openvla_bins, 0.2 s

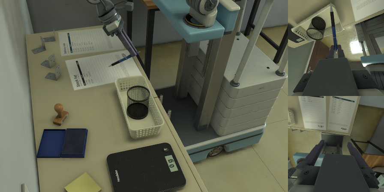R -122 -535 1243, -5 73 68, -35 -65 67, 80. L -39 -160 1078, 50 71 50, 8 -61 79, 11. Camera 1638, 5 -73 -68

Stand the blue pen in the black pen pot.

128 128 128 128 128 128 255 135 130 108 124 153 112 0
